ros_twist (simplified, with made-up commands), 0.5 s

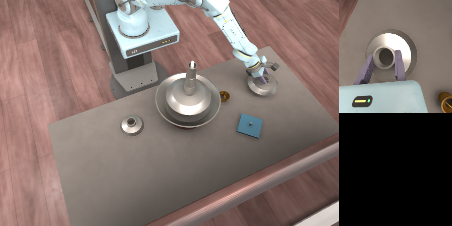R 639 429 74, 50 46 -73, 68 -73 1, 45. Base. Camera 1092 -260 991, -45 21 -87, 41 91 1

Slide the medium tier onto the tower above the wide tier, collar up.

twist: {linear: {x: -0.002, y: -0.125, z: 0.186}, angular: {x: 0.00, y: -0.01, z: -0.17}}
gripper: {position: 0.033}
cmd_vel: {linear: {x: 0.000, y: 0.000}, angular: {z: 0.000}}
